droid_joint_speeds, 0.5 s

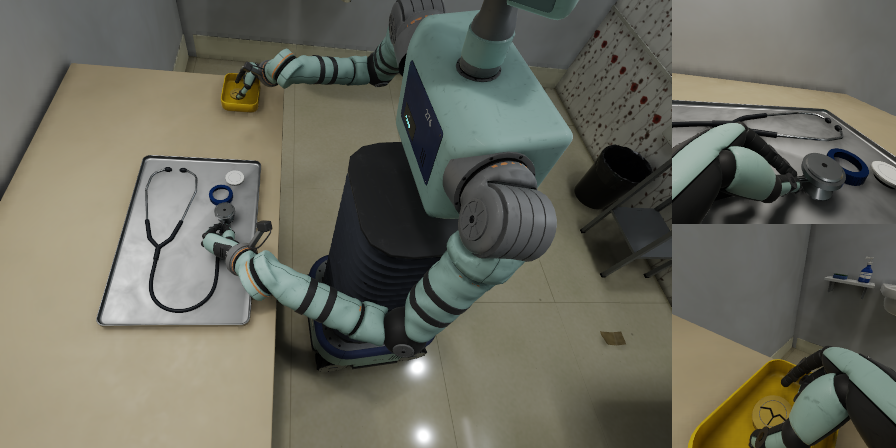R joints -3 38 0 123 24 -102 149, 427 -442 828, 61 1 -79, 3 -100 0, 35, tips 13 7 105, 13 72 105, 5 36 60. L joints 18 14 -19 102 65 -57 48, 474 11 821, -9 -83 -55, -99 11 0, 0, tips 13 -35 105, 14 -47 106, 5 -38 52. Torso joints 231. Base. Camera 396 479 1561, -20 -51 -83, -98 16 13

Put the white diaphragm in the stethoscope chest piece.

[-0.12, 0.30, -0.02, 0.41, 0.28, 0.51, -0.40, 0.52, 0.000, 0.000, 0.000, 0.000, 0.000, 0.000, 0.000, 0.000, 0.000, 0.00, 0.00, 0.00, 0.00, 0.00, 0.00, 0.01, 1.00, 0.000, 0.000, 0.000, 0.000, 0.000, 0.000, 0.000, 0.000, 0.000, -0.001, 0.000, 0.000, 0.000]
